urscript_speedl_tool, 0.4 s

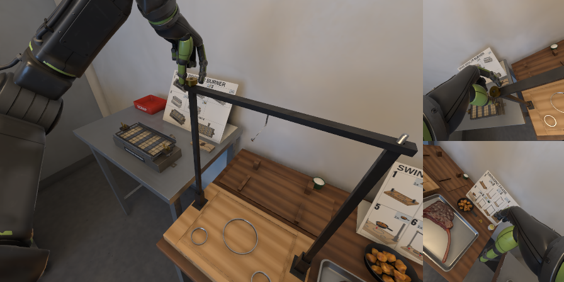R 601 291 -91, 0 100 0, 36 0 93, 96, tips 15 -12 123, 21 106 124, 4 106 125, -13 107 122, -28 104 102. L -48 142 438, 1 100 1, -40 1 -92, 6, tips -2 -31 125, 33 -60 125, 7 -45 69, -10 -42 62, -22 -40 56. Base. Head 16 37. Camera 1441, 0 60 80, 100 0 0

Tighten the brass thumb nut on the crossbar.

speedl(in_tool([0.001, 0.001, 0.000, 0.00, 0.00, 0.00]), a=5) # right
rq_move(0) # right
set_thumb([0.000, 0.000, 0.000]) # right
set_index([0.000, 0.000, 0.000]) # right
set_middle([0.000, 0.000, 0.000]) # right
set_ring([0.000, 0.000, 0.000]) # right
set_little([0.000, 0.000, 0.000]) # right
speedl(in_tool([-0.001, -0.001, 0.001, 0.00, 0.00, 0.00]), a=5) # left
rq_move(200) # left
set_thumb([0.049, 0.020, -0.001]) # left
set_index([-0.047, -0.019, -0.001]) # left
set_middle([0.000, 0.000, 0.000]) # left
set_ring([0.000, 0.000, 0.000]) # left
set_little([0.000, 0.000, 0.000]) # left
set_base([0.000, 0.000, 0.000])
set_head([0.00, 0.00])
